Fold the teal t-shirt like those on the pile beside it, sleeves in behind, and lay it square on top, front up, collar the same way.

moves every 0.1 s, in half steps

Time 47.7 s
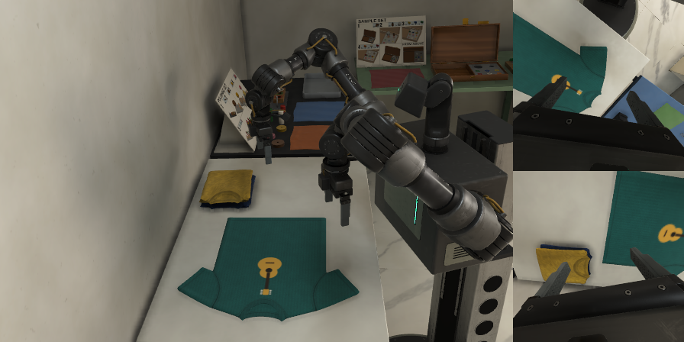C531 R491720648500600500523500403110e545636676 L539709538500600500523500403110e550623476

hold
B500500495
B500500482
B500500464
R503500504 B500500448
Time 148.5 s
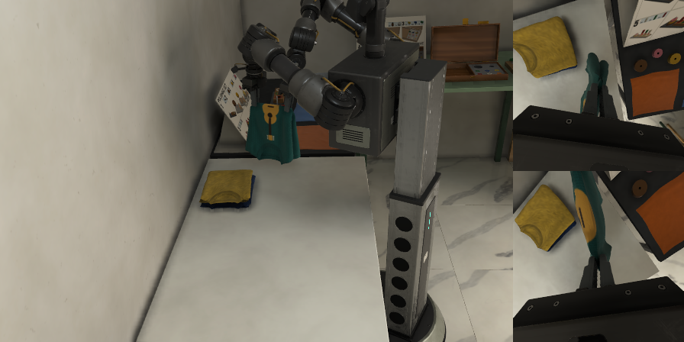C531 R516709716481597512555500583007e550612757 L484709737494600504555500583006e492628673

hold
hold
hold
hold
hold
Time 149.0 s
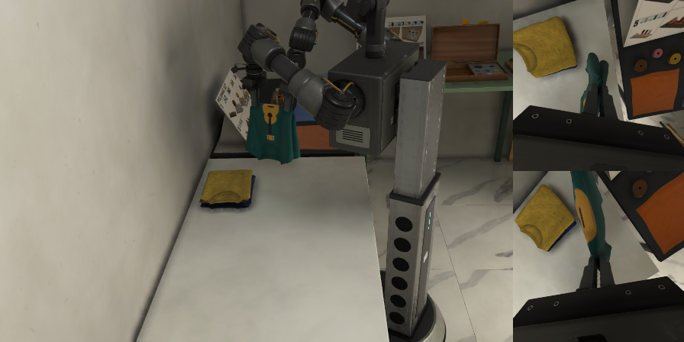C531 R516709716481597512555500583007e550612757 L484709737494600504555500583006e492628673

hold
hold
hold
hold
hold
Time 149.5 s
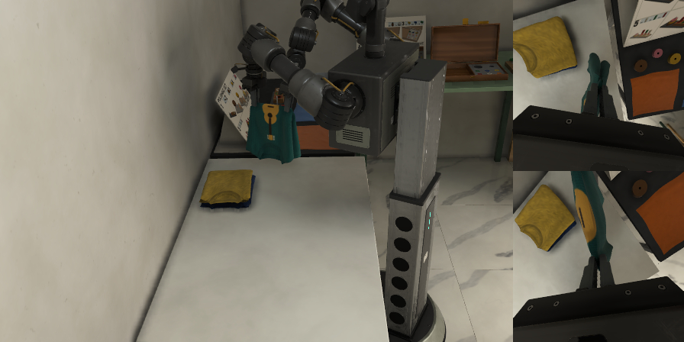C531 R516709716481598512555500583007e550612757 L484709737494600504555500583006e492628673

hold
R499500492500498502500 L499498490500498500500
R498500484501496504500 L495496480500496502500
R497498478501494504500 L492496473501494504500e485482478
R496498474501494504500 L492496469501494504500e487478478
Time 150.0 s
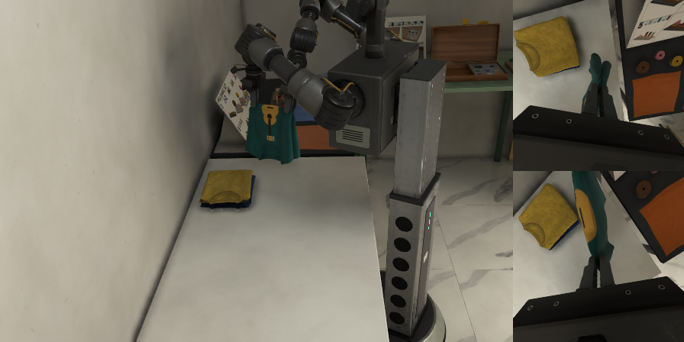C531 R515709713479597512553501585007e549612755 L483709733492600504553501585006e489626670

R494496473501494504500 L489496467499494504500e486480476
R494496473499492506500 L489496465499494504500e482484474
R490496471499492506500 L486498462499492504500
R490498469499492506500 L484498458499492506500
R487498465499492506500 L484498456499492506500
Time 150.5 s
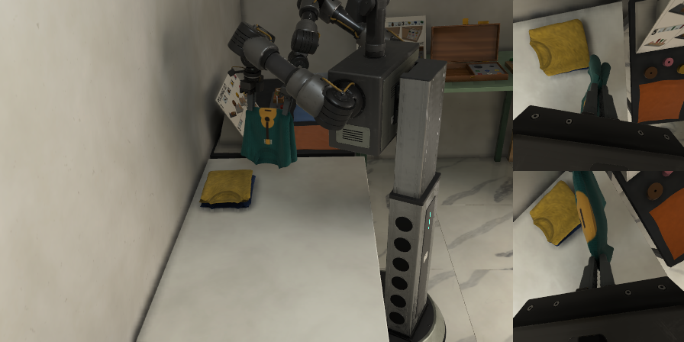C531 R513708706474596510547504588007e546611750 L479708724488599502548504588006e484622663

R486496462499492506500 L481496454499492506500
R486496462499490508500 L481496450497490506500
R485496462497490508500 L479496450497490506500e490478469
R482496460497490508500 L477496449497490506500e496470468
R480496458497492508500 L474496447497490508500e493472467
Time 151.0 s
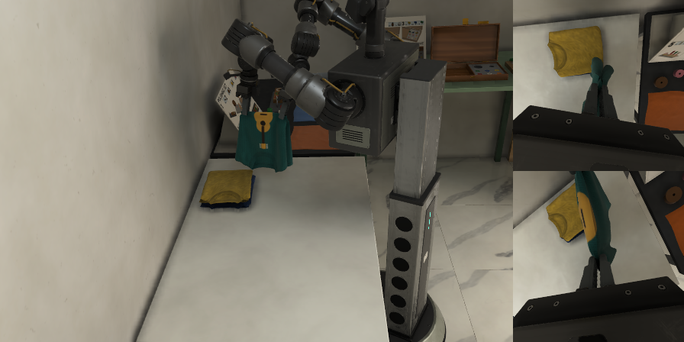C531 R509707696467594506540508591007e543612744 L474707711482598499540508591006e480617655

R480496458497492510500 L476496445495492509500
R478496459497490510500 L472496445495492509500
R476498459495490509500 L472498445495492509500
R474498459495490509500 L470498448495490509500
R470498458493492509500 L468498448495490509500
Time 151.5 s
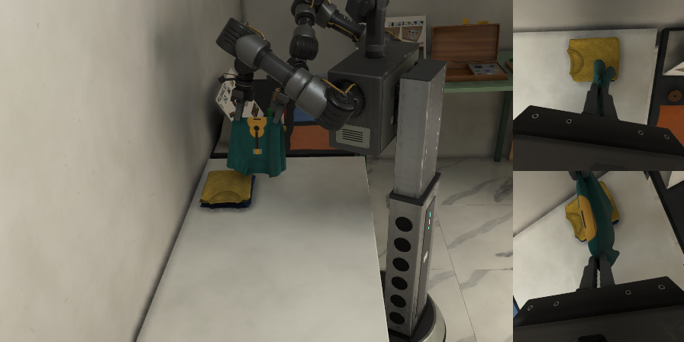C531 R503707686459591500532514594007e540613738 L467707698475597494532514594006e477614647

R468496458493492511500e491506479 L464496446493492509500
R466496458493492511500 L460496447493492511500
R464496459493492511500 L458496447493492511490e495490477
R460496461493492509500 L459498449493492509500e506480483
R458496463493492509500 L457498452491494509500e508478485
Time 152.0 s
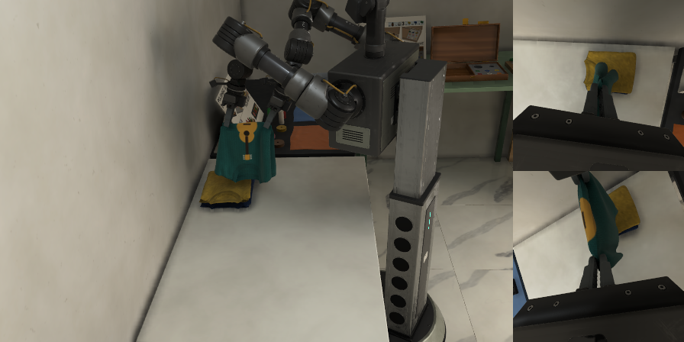C531 R493706675452587493524521595007e537616734 L456706685468594487524521595005e475612641

R458498463491494509500 L457496454491494509500e502486486
R459498465491494509500 L455496454493492509500e496496484
R459498465493494509500 L455498456493492509500
R459498467493494509500 L458500457493494509500
R461498469493494507500 L460498459493494507500
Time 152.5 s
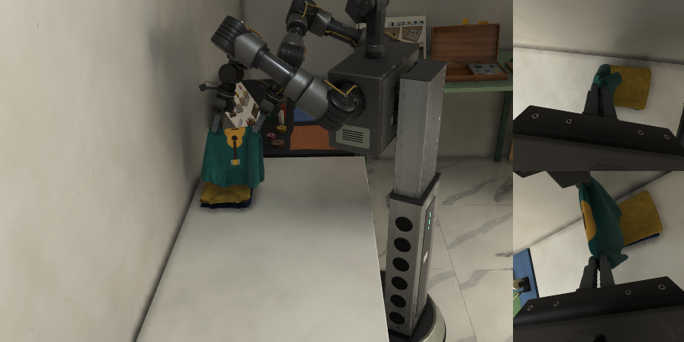C531 R482706667446583485517529594007e534621731 L445706674462590480517529594005e474610637

R462498473493494507500 L460498463493494507500
R464498475495494507500 L463498467493494507500
R466498476495496507500 L463500469495496507500
R467498478495496505500 L466500471495496505500
R469500480495496505500 L468500472497496505500
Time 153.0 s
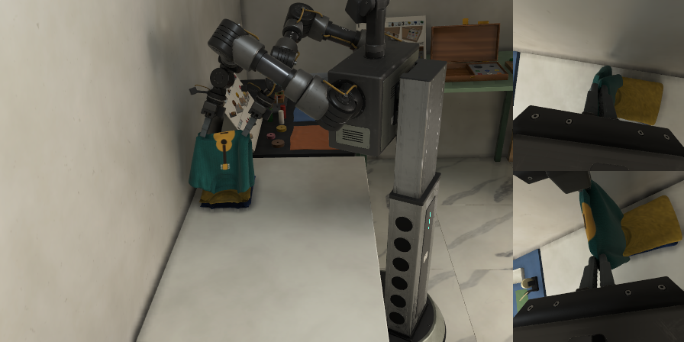C531 R473705661444580479512533593007e532626729 L436706666459587474512534593005e472612634

R469500482497496505500 L468498476497496505500
R471498484496496503500 L471498478497496505500
R473498484496496503500 L473498480496498503500
R476498485496496503500 L475500481496498503500
R480500489496498503500 L478500485496498503500e500500500
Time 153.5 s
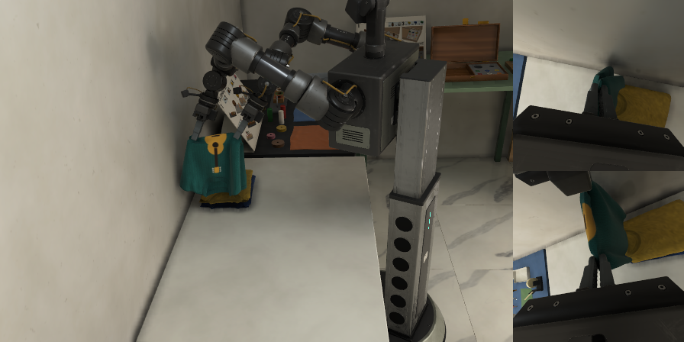C531 R466705657443578475508536593007e530629728 L429706660457585470509536593005e470613631

R482498490496498503500 L482500488496498503500
L489498493
hold
hold
R500500500
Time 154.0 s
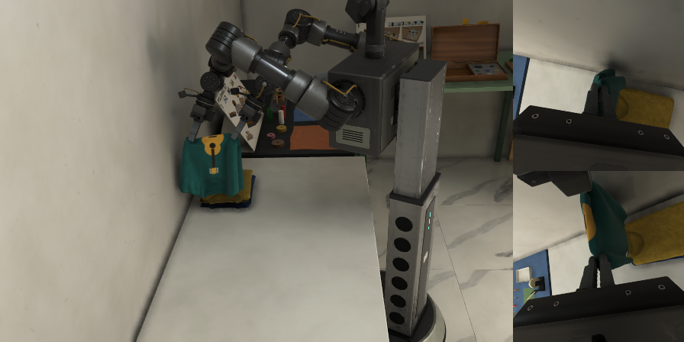C531 R464705656442577473507538592007e529630727 L427706659457585469508538592005e470613632

R500500500
hold
hold
hold
hold
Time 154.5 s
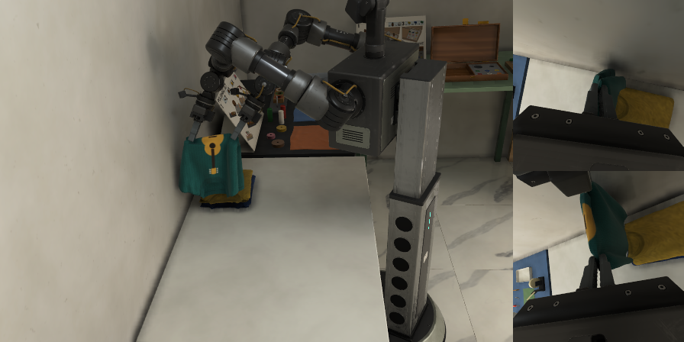C531 R464705656442577473507538592007e529631727 L427706659457585469508538592005e470613632

hold
hold
hold
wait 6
R502500500 L502500500500498500500
R504500497499500496500 L504500499500496498500
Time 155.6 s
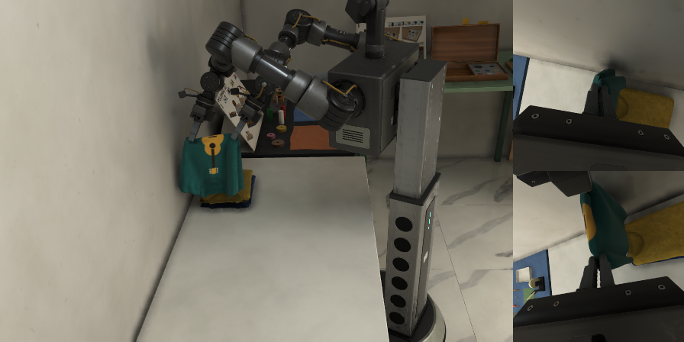C531 R464705656442577473507538592007e529631727 L427706659457585469508538592005e470613632

R506500497499498494500 L506500497501496496500
R506500497501498494500 L506500497499498494500
R508502499501496492500 L506500497499498492500
R508502497499496490500 L508500497499496492500
R508500497499496490500e502494498 L508500497499496492500
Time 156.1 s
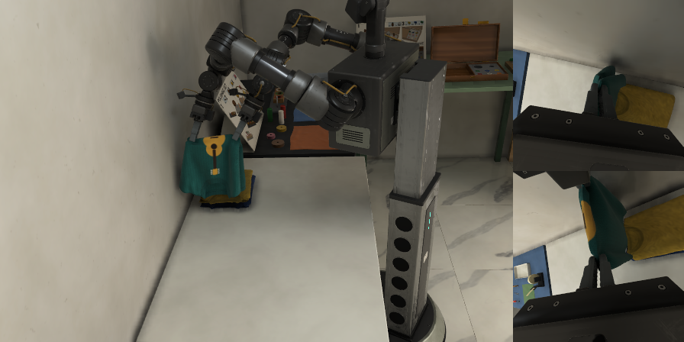C531 R466706655448581472508537592007e529631727 L428706658462587468507537593005e470614631

R508500497499496490500 L508502497499496492500
R510500497499496490500 L508502497499496492500
R510502497498496488500 L509502495499496490500
R510502497500494488500 L508500497499496490500
R508502497501494490500 L508500497501496492500
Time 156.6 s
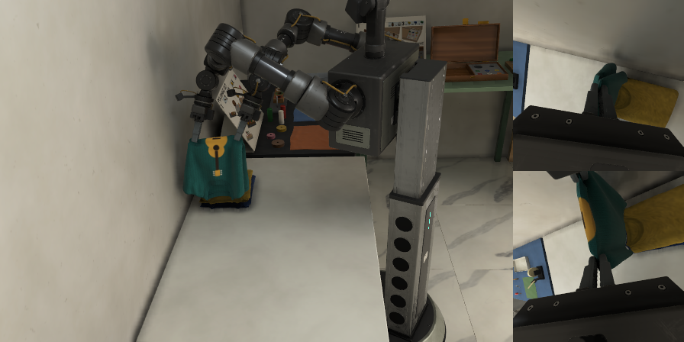C531 R468706654457585470508537592007e529630726 L430706658470589466507537592005e469614631

R508500497499496492500 L508500497499496494500
R506500497499498492500 L506500497499498494500
R506500497499498494500 L506500497499498494500
R504500497499498496500 L504500497499498496500
R502500498499498496500 L502500498500498498500
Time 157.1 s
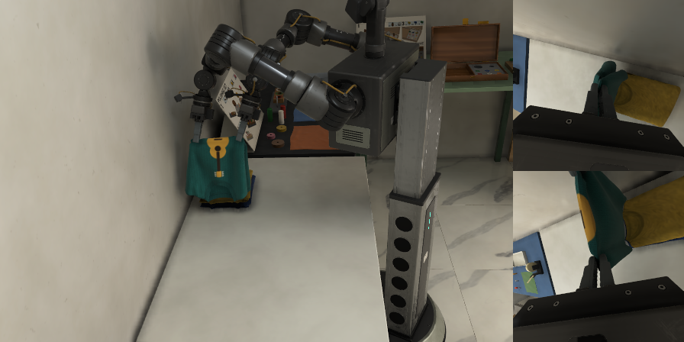C531 R469706654463587468508537592007e529630725 L431706657476591466508537593005e469615631

R502500500 L502500500
hold
hold
hold
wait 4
R500504500 L502504500
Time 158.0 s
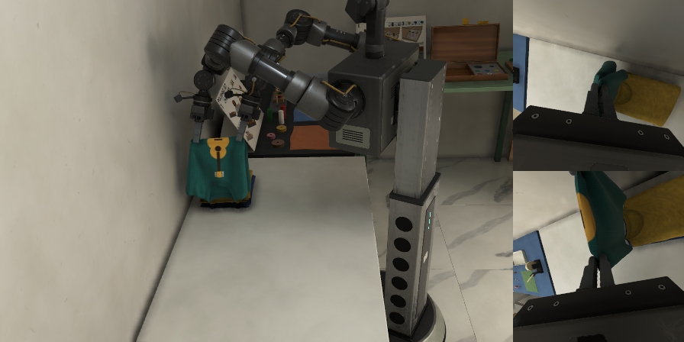C531 R469707654464588468508537592007e529630725 L431707657476591465507537593005e469615631

R500518500e500516500 L502516500e502514500
R500534500e500534500 L500534500e502532500
R500546500e500546500 L500546500e502544500
R500542500e500544502 L500542500e502544500
R500530500e502532502 L500530500e502532500
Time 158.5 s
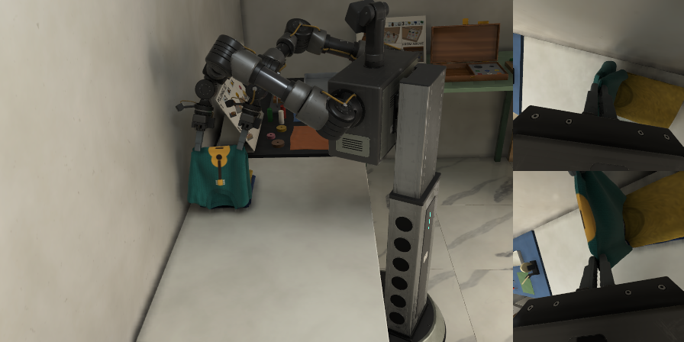C531 R469716654464588468508537592007e529638725 L431716657476591465507537593005e469623631

hold
hold
hold
hold
hold
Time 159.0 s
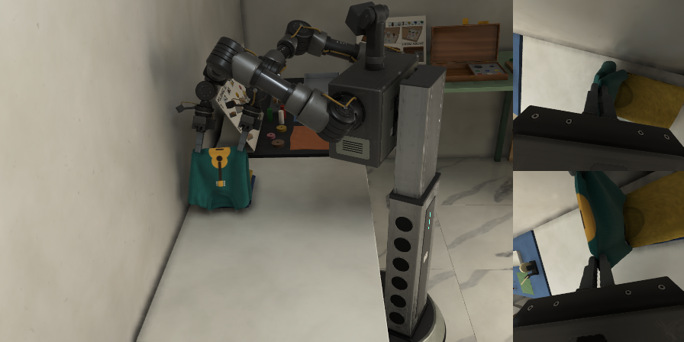C531 R469716654464588468508537592007e529640725 L431716657476591465507537593005e469624631

hold
hold
hold
R501500506 L501500506498500500500
R502502512498500502500 L502502512
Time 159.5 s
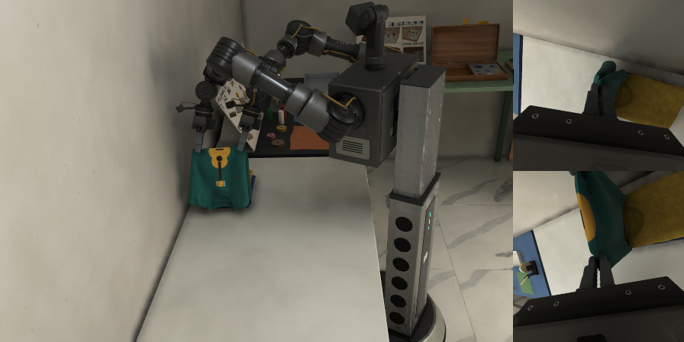C531 R469716654464588468508537592007e529640725 L431717657476591465507538592005e469625632

R503502518 L503504518
R503504520 L503504520498500500500
R503504520498500500500 L503502520
R501504522 L503504520498500500500
R501504524498500500500 L501504522498500500500
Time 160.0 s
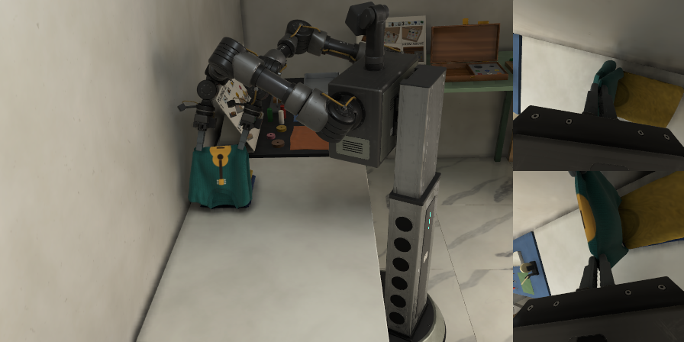C531 R470718659463587467508539592007e530641731 L432718662476590464508539592005e470626637

R503506524 L501506524
R502506526498500500500 L502506526498500500500
R502506526 L502508528498500502500
R502508528498500500500 L502508528498500502500
R502508530 L502508530498500502500
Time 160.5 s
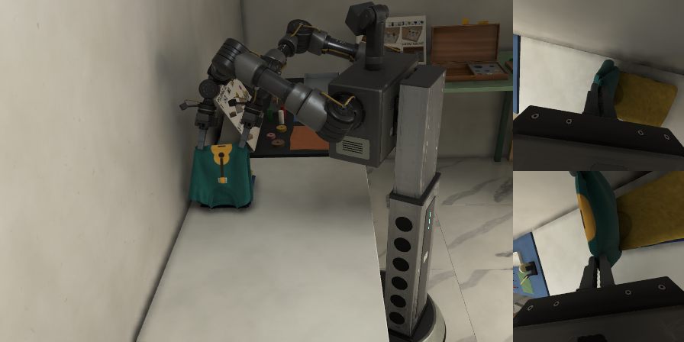C531 R470720666463586465508540591007e531643738 L432719669476589463508540591005e472629644

R502510532498500502500 L500508530
R502510532498500502500 L501512532498500500500
R503514534498500502500 L501514532498502502500
R501514534498500502500 L501514534
R501516534498500502500 L501516534499500504500
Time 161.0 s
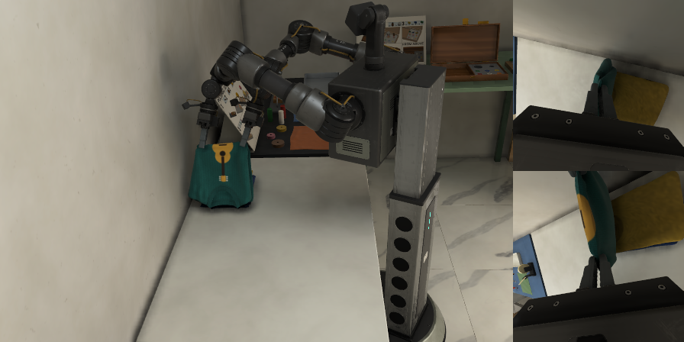C531 R471723674461585464507541591007e533645746 L432723677474589462508541591005e475634653

R499516535498502502500 L501518536499500504500
R499518536499502504500 L501518534499502504500
R501520534 L501520534
R501522534501502504500 L499520535499502504500
R499522533 L499522535
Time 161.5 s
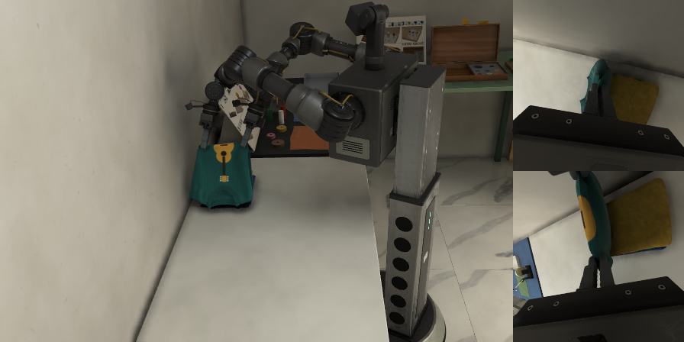C531 R470727682459584464507542590007e535649754 L433727685472588461508542590005e479641662

R499524535501502504500e510512525 L499524535501502504500
R501526532501502504500 L501526532503502504500
R501528532501502504500 L498528531503502506500
R498528531503502504500 L498528531
R499530533503502504500 L498530531503502504500
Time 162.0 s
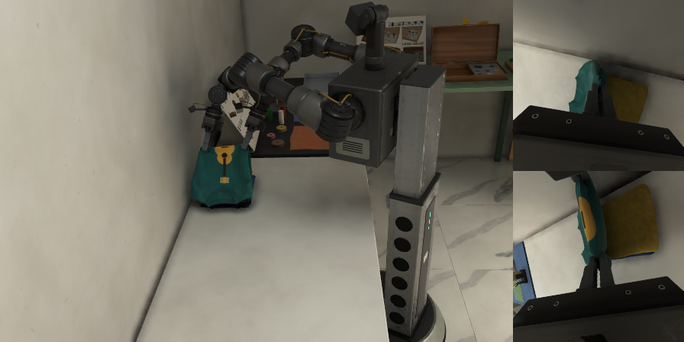C531 R470735691455583466508541591007e537654759 L432735694468587463508541591005e482649670

R498530531503502504500 L500532530503502506500
R500530528503502504500 L498532529503502506500
R500528526505500505500 L500528526503502504500
R500520516503500504500 L500518516
L499506508502500502500
